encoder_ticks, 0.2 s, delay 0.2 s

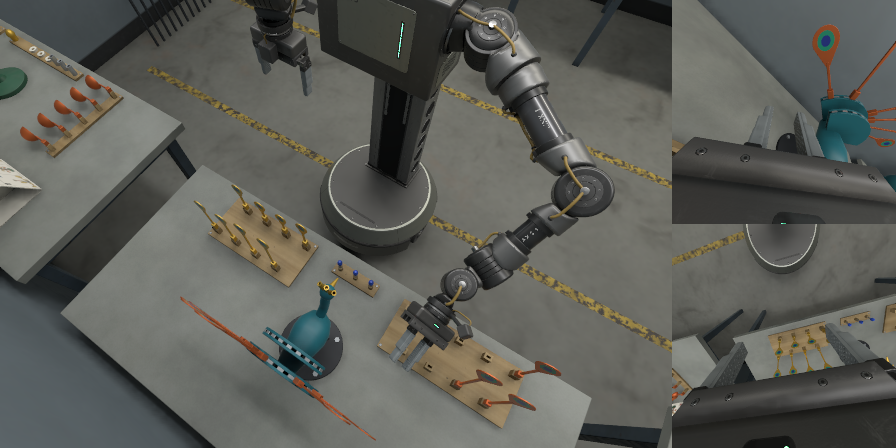R joints 138 13 -100 118 -67 42 -161, 380 -71 414, 0 0 -100, 0 100 0, 110. L joints 65 62 -101 87 21 -20 -59, 701 467 152, 96 -8 -26, 9 -82 56, 30. Torso joints 694. Base. Camera 841 430 1031, -33 -28 -90, -59 81 -4
3621,2200,915,3389,1283,2527,220,110,2789,2756,896,3034,2287,1823,1375,30,694,0,0,2048

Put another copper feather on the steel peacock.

3622,2200,915,3389,1283,2528,219,110,2810,2837,824,3058,2266,1855,1246,30,693,0,0,2048
